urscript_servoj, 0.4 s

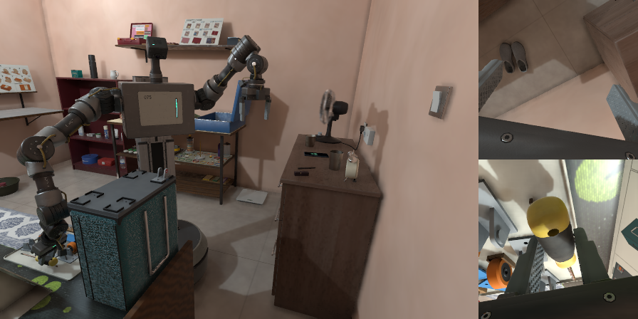R joints 60 45 -124 67 -57 -8 -102, 326 -550 541, -33 -30 -89, 68 -73 -1, 33. L joints 138 22 -135 83 -74 46 140, 564 289 1129, 0 0 -100, 0 100 0, 110. Torso joints 672. Base. Camera 1456 -284 1293, -83 47 -32, 48 88 3
servoj([1.0395, 0.7771, -2.1633, 1.1703, -1.0018, -0.1339, -1.7846]) # right
rq_move(179) # right
servoj([2.4147, 0.3801, -2.3534, 1.4482, -1.2998, 0.8072, 2.4359]) # left
rq_move(0) # left
set_torso([0.672])
set_base([0.000, 0.000, 0.0000])

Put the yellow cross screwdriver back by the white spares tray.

servoj([0.9866, 0.7262, -2.1660, 1.0642, -0.9636, -0.0986, -1.8123]) # right
rq_move(254) # right
set_base([0.000, 0.000, 0.0001])
